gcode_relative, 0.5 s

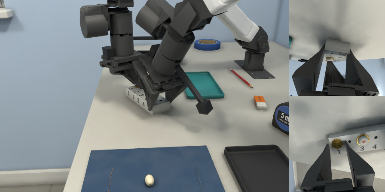R 452 -116 37, 1 -2 -100, -48 88 -2, 36. L 403 -9 22, 28 -51 -81, 87 48 0, 50. Camera 451 596 317, -2 -91 -41, -100 3 -3

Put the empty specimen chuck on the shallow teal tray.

T1 G91 G1 X-0.3 Y0.7 Z1.4 A0.3 B0.1 C0.0 S21.6
T2 G91 G1 X0.0 Y0.0 Z0.0 A0.0 B0.0 C0.0 S45.9
